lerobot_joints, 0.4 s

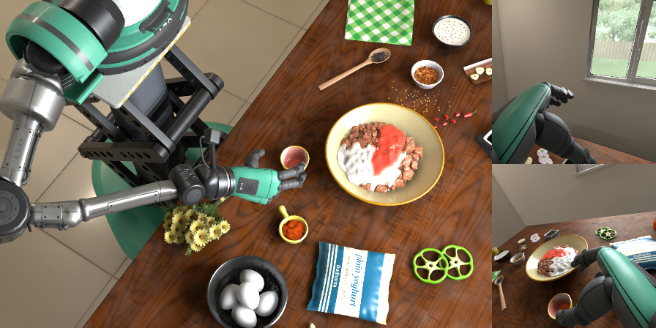R joints 76 74 -94 126 -129 11 -95, 444 -74 140, -5 81 -58, 100 9 4, 75, tips 15 2 124, 24 92 125, 7 92 125, -10 40 66, -21 39 59. L joints 66 48 -19 126 32 -87 83, 551 215 481, 70 -40 -59, -69 -58 -43, 96, tips 15 12 123, 21 -106 124, 4 -106 125, -13 -107 122, -28 -104 102. Torso joints 239. Camera 815 -647 1383, -30 38 -88, 84 54 -5
{"right_j1.pos": 76.4, "right_j2.pos": 73.6, "right_j3.pos": -93.7, "right_j4.pos": 126.3, "right_j5.pos": -128.6, "right_j6.pos": 11.4, "right_j7.pos": -94.5, "right_grip.pos": 78, "right_thumb_x.pos": 14.9, "right_thumb_y.pos": 1.9, "right_thumb_z.pos": 124.4, "right_index_x.pos": 24.3, "right_index_y.pos": 91.9, "right_index_z.pos": 125.4, "right_middle_x.pos": 6.7, "right_middle_y.pos": 92.0, "right_middle_z.pos": 125.4, "right_ring_x.pos": -9.7, "right_ring_y.pos": 40.4, "right_ring_z.pos": 66.0, "right_little_x.pos": -21.3, "right_little_y.pos": 39.1, "right_little_z.pos": 59.4, "left_j1.pos": 65.7, "left_j2.pos": 47.5, "left_j3.pos": -19.4, "left_j4.pos": 125.8, "left_j5.pos": 31.9, "left_j6.pos": -87.1, "left_j7.pos": 82.7, "left_grip.pos": 100, "left_thumb_x.pos": 15.0, "left_thumb_y.pos": 11.9, "left_thumb_z.pos": 123.1, "left_index_x.pos": 21.1, "left_index_y.pos": -105.6, "left_index_z.pos": 124.2, "left_middle_x.pos": 4.0, "left_middle_y.pos": -106.2, "left_middle_z.pos": 125.3, "left_ring_x.pos": -12.6, "left_ring_y.pos": -106.9, "left_ring_z.pos": 121.5, "left_little_x.pos": -28.1, "left_little_y.pos": -104.4, "left_little_z.pos": 102.2, "t1.pos": 238.5}

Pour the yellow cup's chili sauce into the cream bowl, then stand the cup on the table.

{"done": true}
